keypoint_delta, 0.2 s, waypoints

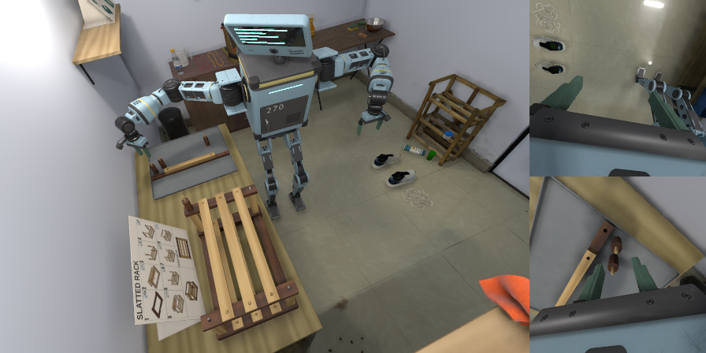R -766 923 971, 0 100 0, -94 0 34, 46. L 495 948 1069, 0 100 0, -95 0 -30, 110. Base. Camera 1084, -7 77 63, 100 9 0

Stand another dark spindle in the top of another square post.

R501505499 L500500500 B500500500
